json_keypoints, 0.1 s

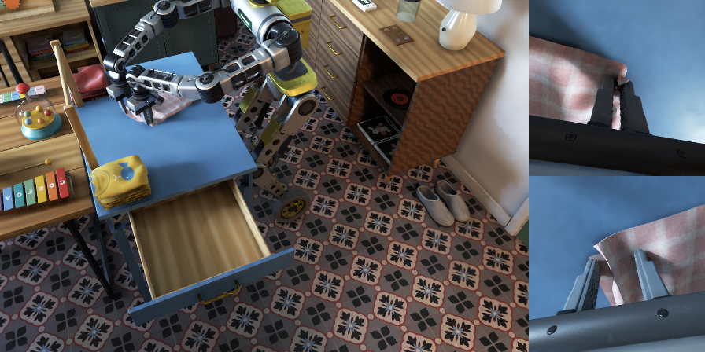R 583 -85 795, -3 0 -100, -93 -38 3, 41. L 537 20 794, 0 0 -100, 92 38 0, 10. Base. Camera 680 1362 1949, -28 -59 -76, -90 43 0
{"right": {"points": [587.6, -85.7, 915.2, 611.4, -73.9, 794.3, 555.4, -96.8, 796.2]}, "left": {"points": [537.4, 20.3, 914.2, 551.2, 25.8, 794.3, 523.8, 14.4, 794.2]}, "base": [0.0, 0.0, 0.000]}

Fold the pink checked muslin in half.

{"right": {"points": [587.0, -87.0, 909.6, 609.0, -75.2, 789.0, 557.6, -96.2, 790.4]}, "left": {"points": [537.5, 20.3, 913.3, 549.2, 24.9, 793.3, 526.0, 15.3, 793.3]}}
